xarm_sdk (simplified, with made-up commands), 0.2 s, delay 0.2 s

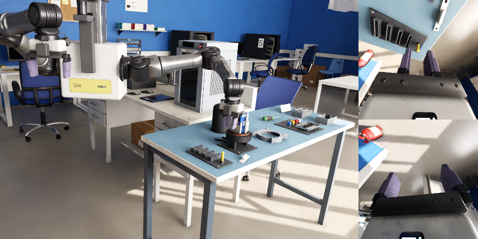R 590 31 418, 0 0 -100, 0 100 0, 94. L 264 676 169, 0 0 -100, 57 82 0, 30. Base. Camera 1516 450 575, -95 0 -30, -2 100 5
right.set_servo_cartesian([590.5, 31.5, 418.1, -180.0, 0.0, -180.0])
right.set_gripper_position(850)
left.set_servo_cartesian([264.4, 676.2, 169.3, 180.0, 0.0, 145.5])
left.set_gripper_position(272)
base.move(0.0, 0.0, 0.0)

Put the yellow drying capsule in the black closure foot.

right.set_servo_cartesian([590.1, 31.4, 417.8, -180.0, 0.0, -180.0])
left.set_servo_cartesian([303.7, 663.3, 124.4, 180.1, 0.0, 130.5])
base.move(0.0, -0.1, 0.0)
